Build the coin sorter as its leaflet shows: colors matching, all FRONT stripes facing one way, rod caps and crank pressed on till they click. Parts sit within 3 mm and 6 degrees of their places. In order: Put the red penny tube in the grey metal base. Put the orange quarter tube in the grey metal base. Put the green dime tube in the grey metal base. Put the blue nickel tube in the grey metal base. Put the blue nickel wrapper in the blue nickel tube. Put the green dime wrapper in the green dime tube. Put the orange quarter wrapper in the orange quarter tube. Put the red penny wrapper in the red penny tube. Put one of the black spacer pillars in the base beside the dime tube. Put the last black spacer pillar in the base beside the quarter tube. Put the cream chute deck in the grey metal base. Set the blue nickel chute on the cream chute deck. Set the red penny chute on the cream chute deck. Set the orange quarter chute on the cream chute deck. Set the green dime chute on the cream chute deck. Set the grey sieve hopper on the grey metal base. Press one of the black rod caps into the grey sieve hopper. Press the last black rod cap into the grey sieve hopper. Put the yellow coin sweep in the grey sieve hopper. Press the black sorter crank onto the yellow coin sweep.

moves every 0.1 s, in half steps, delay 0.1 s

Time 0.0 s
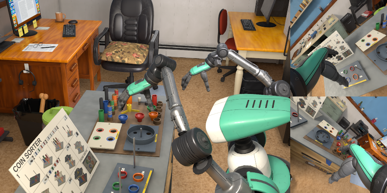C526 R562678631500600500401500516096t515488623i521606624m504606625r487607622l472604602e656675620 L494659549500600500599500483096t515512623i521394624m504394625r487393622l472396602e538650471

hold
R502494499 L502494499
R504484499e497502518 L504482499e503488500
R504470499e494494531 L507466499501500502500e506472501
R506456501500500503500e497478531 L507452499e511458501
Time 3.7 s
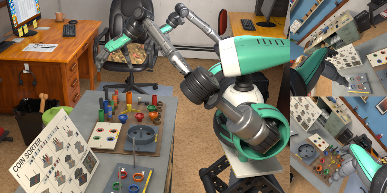C526 R516640655501600500401501489096t515488623i521606624m504606625r487607622l472604602e604642681 L472621558500600499600500510096t515512623i521394624m504394625r487393622l472396602e545612499

hold
hold
hold
hold
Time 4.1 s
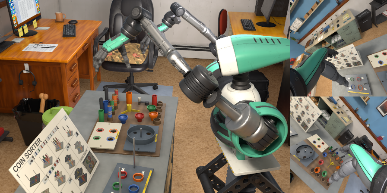C526 R513639655501600500401501487096t515488623i521606624m504606625r487607622l472604602e598642685 L472620557500600500599500512096t515512623i521394624m504394625r487393622l472396602e544612502

hold
hold
hold
hold
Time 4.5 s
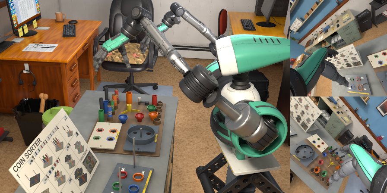C526 R513640656501600500401501487096t515488623i521606624m504606625r487607622l472604602e598642685 L471621558500600499599500511096t515512623i521394624m504394625r487393622l472396602e544612502

hold
hold
hold
hold
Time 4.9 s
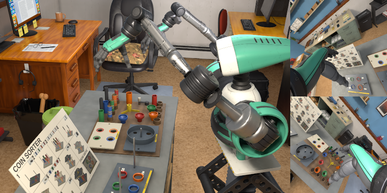C526 R513639656501600500401501487096t515488623i521606624m504606625r487607622l472604602e599642685 L472620558500600500599500511096t515512623i521394624m504394625r487393622l472396602e544612501

hold
hold
hold
hold
Rr500499500
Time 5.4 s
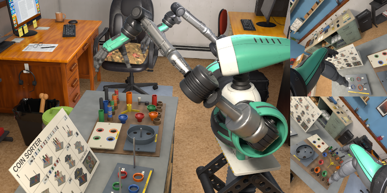C526 R513639656501600500401501487096t515488623i521606624m504606625r487607622l472604602e598642685 L472620558500600500599500511096t515512623i521394624m504394625r487393622l472396602e544612502

Ri501500500m501500500r500482501l500495503
Ri502500500r501452490l503467506
Ri502500500m502500500r502438461l507440489
Rr502456449l507443460
Rr501482461l502470455
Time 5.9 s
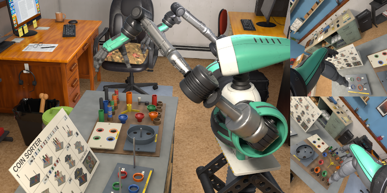C526 R513639656501600500401501487096t515488623i523605624m505606625r488557610l476569608e598642685 L471620558500600500599500511096t515512623i521394624m504394625r487393622l472396602e544612502

Rr501498481l500496471
Rl501501489
R500500500t500502501i501495501m500498500r500500495l501500495
R500504510t500507501i501489501m500492500 L504500489
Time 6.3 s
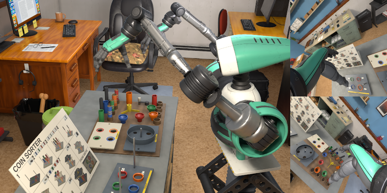C526 R513639656501600500401501487096t515488623i523606624m506606625r490540569l478539562e599642685 L471620558500600499599500511096t515512623i521394624m504394625r487393622l472396602e544612502

R502510522t500511501i500486501m500488500 L511500476500498500500
R504522543t500513501i500488500m500488500 L519500451500496500500
R505534566t500512500i500489500m500488500 L530498429500494500500
R506546583t500512500i500489500m500488500 L538498407500492500500
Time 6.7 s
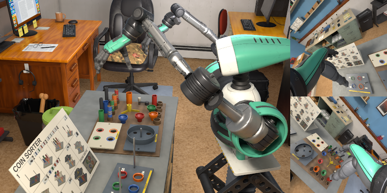C526 R513643662501600500401501487076t515501625i524589626m506593625r490540566l479539559e604644684 L474621551500600499599500513096t515512623i521394624m504394625r487393622l472396602e546612491

R507554590t500512500i500488500m500488500 L543498398500492500500
R505566589t500512500i500495500m500488500 L543500392500492497500
R504574584501498502500t500509500i500495500m500495500 L543500392500490497500
R505582579t500503500m500495500 L542500393499490498500
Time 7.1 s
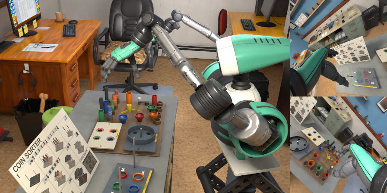C526 R514656680501600499401501487048t515515625i524578626m506578625r490540566l479539559e612647682 L483620529500600500598500519096t515512623i521394624m504394625r487393622l472396602e553615471

R506586573t500498500i500499500m500499500 L542500393499490498500
R504594559t500506499i500496499m500495499 L543500392499492498500
R503600544t500501500i500499500m500499500 L543498392500492500500
R503606529t500505500i500497500m500497500 L543500392500492500500
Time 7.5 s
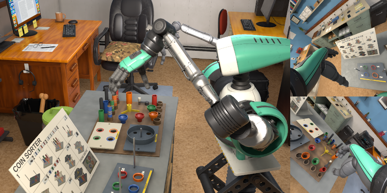C526 R515675694500600499401500486041t515519624i524574625m506574625r490540566l479539559e617650681 L492621507499600500597501526096t515512623i521394624m504394625r487393622l472396602e562620455

R501610517t500499500i500501500m500501500 L543500392500490497500e557526446
R501612507503498500500i500501500 L543500395500490497500e556526452
R501612502 L542500396499492498500e553528457
R501602502 L539498403500492500500
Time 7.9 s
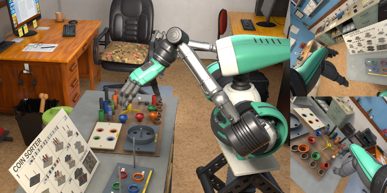C526 R515698698500600500401500485041t515519624i524575625m506575625r490540566l479539559e619653680 L501621485500600500595500532096t515512623i521394624m504394625r487393622l472396602e574626445

R502590499 L536500411499492498500
R502564499 L525500436499494498500
R500538500 L515500462
R498518501 L506500482500498500500
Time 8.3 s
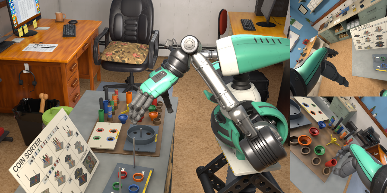C526 R515714697500600500401500485041t515519624i524575625m506575625r490540566l479539559e618654681 L507621468500600500593500537096t515512623i521394624m504394625r487393622l472396602e580631440

R498508501 L502498493
hold
R500500500
hold
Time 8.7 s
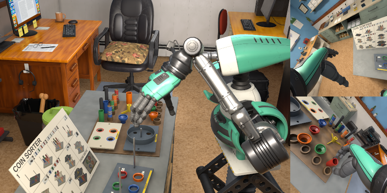C526 R515716698500600500401500485041t515519624i524575625m506575625r490540566l479539559e618654681 L507620467500600500593500537096t515512623i521394624m504394625r487393622l472396602e581631440

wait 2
R496514498499500498500
R493528498499498498500
R494536499
R498534501
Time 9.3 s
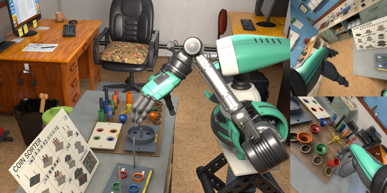C526 R514720697501600500401501484041t515519624i524575625m506575625r490540566l479539559e617654682 L508620467500600500593500537096t515512623i521394624m504394625r487393622l472396602e581631440

R500522500
hold
hold
L500500500
Rt500502500i500497500m500498500
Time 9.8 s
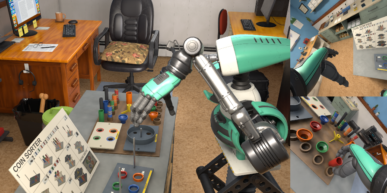C526 R514724697501600500401500484041t515519624i524575625m506575625r490540566l479539559e616655682 L507620467500600500593500537096t515512623i521394624m504394625r487393622l472396602e581631440

Rt500505500i500495500m500496500
Ri500495500m500496500
Rt500504500i500495500m500496500
Rt500503500i500495500m500496500
Rt500503500i500495500m500496500
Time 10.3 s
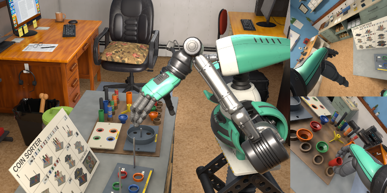C526 R514724697501600500401501484031t515524624i524568625m506570625r490540566l479539559e616655682 L507620467500600500593500537096t515512623i521394624m504394625r487393622l472396602e581631440

Rt500503500i500495500m500496500
Rt500504500i500497500m500496500
Rt500499500i500500499m500496500
Rt499500500i500498499m501500500
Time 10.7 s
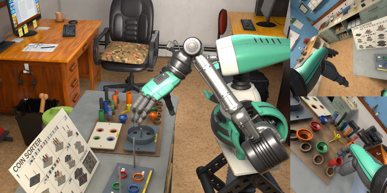C526 R514724697501600500401500484025t515526624i524565626m506566625r490540566l479539559e616655682 L507620467500600500593500537096t515512623i521394624m504394625r487393622l472396602e581631440

Rt500506499i499495499m500499499
Rt501513497i499493499m500497498r500500497l501500497
R500498500t501512497i499494499
R500488500m500496499r500500497
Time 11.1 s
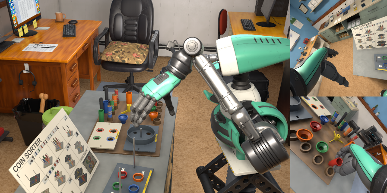C526 R514724697501600500401501484024t515526624i524564625m506565625r490540565l479539559e616655682 L507620467500600500593500537096t515512623i521394624m504394625r487393622l472396602e581631440

R499472498i499493498m500495499r500500497l501501497
R498446488500502500500
R494428474t501510498r500500497
R487426446500504500500r500501497l500500498
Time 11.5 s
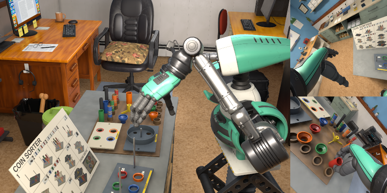C526 R513716696501600500401501485023t515527624i524564625m506565625r490540561l479540555e617653681 L507620467500600500593500537096t515512623i521394624m504394625r487393622l472396602e581631440

R481436420t501512497m500495498l500500498e505484496
R477454400500504500500t502513497i499493498r500501498l500500498e497486500
R474468392t502514497m500494498r500501498l500501498e490484503
R474476389498504501500i498492498e479484506
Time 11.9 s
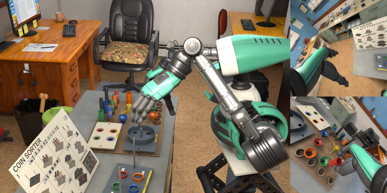C526 R510704679501600500401501488023t515527624i524564625m506565625r490540558l479540552e617649681 L507620467500600500593500537096t515512623i521394624m504394625r487393622l472396602e581631440

R474478389r500501499e468492511
R474478389500504500500t501514496r500501499l500501499e456496516
R474480389500504500500e444504520
R473482388e428508520
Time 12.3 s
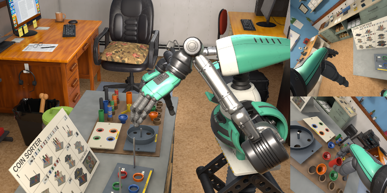C526 R505700655500600500400501490022t516527624i524564626m506565625r490542556l478541551e608648684 L507620467500600500593500537096t515512623i521394624m504394625r487393622l472396602e581631440

R473482388497504500500r499502499e413516520
R476484388
R473482388498504501500
R474486387500504500500
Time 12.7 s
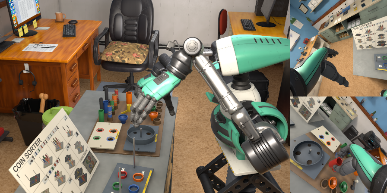C526 R500696635501600500400501492022t516527624i524564626m506565625r490543555l478542551e594651687 L507620467500600500593500537096t515512623i521394624m504394625r487393622l472396602e581631440

R474486387500504500500
R476488388500504500500
R474488387500504500500
R474488387e360534434
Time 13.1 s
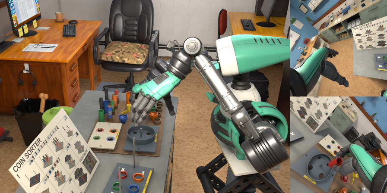C526 R495694612500600500400500495022t516527624i524564626m506565625r490543555l478542551e566659685 L507620467500600500593500537096t515512623i521394624m504394625r487393622l472396602e581631440

R474490387500502500500e370522418
R476490385501504502500e382516410
R476492385e396512402
R477494387500504500500e411506397
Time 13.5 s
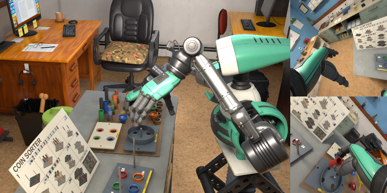C526 R489691585500600500400500498022t516527624i524564626m506565625r490543555l478542551e533666663 L507620467500600500593500537096t515512623i521394624m504394625r487393622l472396602e581631440

R476494388e425500396
R476498388498504501500e437498391
R476502388500504503500e448496390
R476512388e460496391
